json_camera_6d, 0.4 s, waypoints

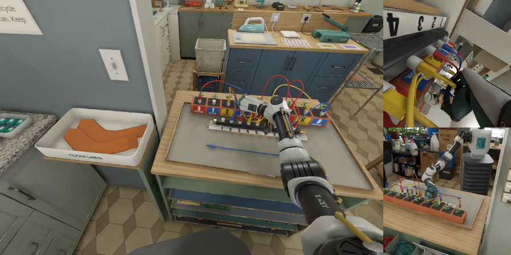R 282 -149 862, 9 -55 83, -100 -3 9, 1, tips 17 36 107, 18 57 109, 7 45 63, -10 43 56, -22 42 51. Base. Head -13 45. Camera 644, 0 -69 -72
{"arm": {"position": [0.282, -0.149, 0.862], "rotation": [0.024, 0.832, 0.555, -0.996, -0.029, 0.086], "gripper": 0.001, "thumb": [0.017, 0.036, 0.107], "index": [0.018, 0.057, 0.109], "middle": [0.007, 0.045, 0.063], "ring": [-0.010, 0.043, 0.056], "little": [-0.022, 0.042, 0.051]}, "base": [0.000, 0.000, 0.000], "head": [-0.227, 0.785]}

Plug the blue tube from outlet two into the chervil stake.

{"arm": {"position": [0.282, -0.152, 0.861], "rotation": [0.027, 0.834, 0.550, -0.996, -0.026, 0.089], "gripper": 0.006, "thumb": [0.018, 0.030, 0.107], "index": [0.018, 0.063, 0.108], "middle": [0.007, 0.043, 0.071], "ring": [-0.010, 0.040, 0.066], "little": [-0.021, 0.039, 0.059]}, "base": [0.000, 0.000, 0.000], "head": [-0.229, 0.785]}
